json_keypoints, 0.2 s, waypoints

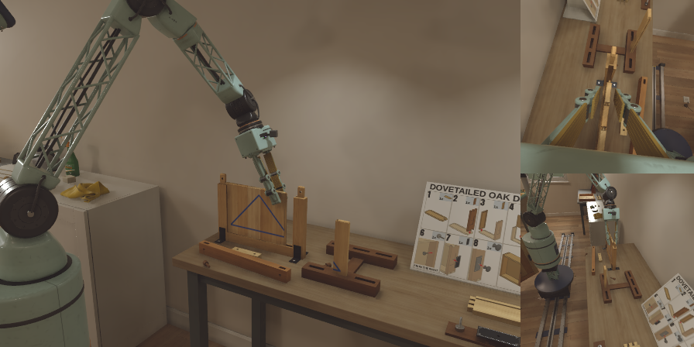R 678 -409 212, 0 -44 -90, -100 1 0, 36. Base. Camera -595 -1088 673, 83 49 -26, 51 -86 0
{"arm": {"points": [678.3, -355.7, 319.3, 705.8, -408.9, 211.6, 649.7, -408.4, 211.6]}, "base": [0.0, 0.0, 0.000]}

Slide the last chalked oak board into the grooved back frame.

{"arm": {"points": [678.3, -355.8, 323.3, 705.8, -408.9, 215.6, 649.7, -408.4, 215.6]}}
